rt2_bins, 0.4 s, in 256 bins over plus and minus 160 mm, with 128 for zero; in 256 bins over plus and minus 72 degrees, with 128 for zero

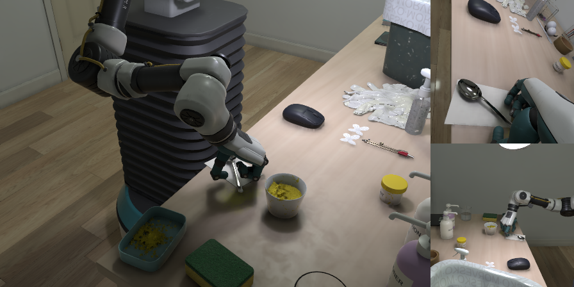R 454 -390 4, -11 -6 -99, 61 78 -12, 25, tips 17 19 107, 16 75 108, 6 44 74, -10 40 66, -21 39 60. Camera 795 -957 546, -47 68 -57, 82 57 0

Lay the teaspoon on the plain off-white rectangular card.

0 128 128 142 128 128 128 189 128 128 128 128 128 128 128 128 128 128 128 128 128 128 128
